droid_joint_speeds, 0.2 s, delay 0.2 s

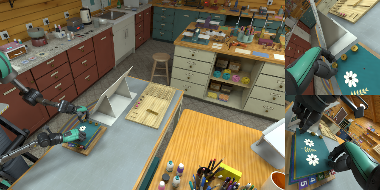R joints 28 14 -49 86 22 -31 5, 518 74 81, 32 28 -91, 66 62 42, 3, tips 15 38 124, 23 56 126, 6 56 126, -10 40 66, -21 39 60. L joints 17 11 -21 96 -23 -106 82, 465 236 79, 0 1 -100, -33 -94 -1, 20, tips 15 -30 124, 24 -62 126, 6 -69 125, -10 -40 66, -21 -39 59. Torso joints 351. Base. Camera 988 -568 977, -12 78 -61, 99 17 1

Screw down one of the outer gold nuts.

[0.01, 0.00, -0.01, -0.02, 0.01, 0.01, -0.01, 0.85, 0.000, 0.000, 0.000, 0.000, 0.000, 0.000, 0.000, 0.000, 0.000, 0.000, 0.000, 0.000, 0.000, 0.000, 0.000, -0.33, 0.79, -0.01, 0.50, 1.06, 1.09, -1.27, 1.00, 0.000, 0.000, 0.000, 0.000, 0.007, -0.005, 0.000, 0.000, 0.000, 0.000, 0.001, -0.013, 0.003, -0.003, -0.007, 0.002, 0.000, 0.000, 0.00]
